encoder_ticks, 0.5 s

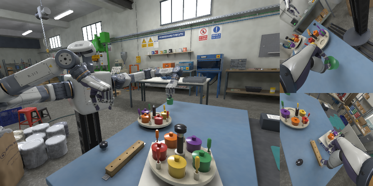R joints 99 52 -71 111 98 -76 12, 498 -139 238, 0 0 -100, 64 77 0, 21, tips 15 21 124, 15 73 126, 7 43 74, -10 40 66, -21 39 60. L joints 49 95 -44 90 130 -95 -90, 373 506 120, 2 1 -100, -2 100 1, 3, tips 16 -33 124, 16 -59 125, 7 -45 63, -10 -43 56, -22 -42 51. Torso joints 622. Base. Camera 1000 -384 416, -72 65 -23, 68 73 -5
3178,2640,1242,3306,3161,1184,2184,21,15,21,124,15,73,126,7,43,74,-10,40,66,-21,39,60,2610,3135,1543,3067,3529,968,1024,3,16,-33,124,16,-59,125,7,-45,63,-10,-43,56,-22,-42,51,622,0,0,2048

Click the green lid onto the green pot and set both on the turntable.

3177,2640,1242,3306,3161,1185,2184,22,15,21,124,15,72,126,7,44,74,-10,40,66,-21,39,59,2644,3004,1601,3233,3483,976,1195,0,16,-46,120,18,-48,122,7,-45,63,-10,-43,56,-22,-42,50,622,0,0,2048
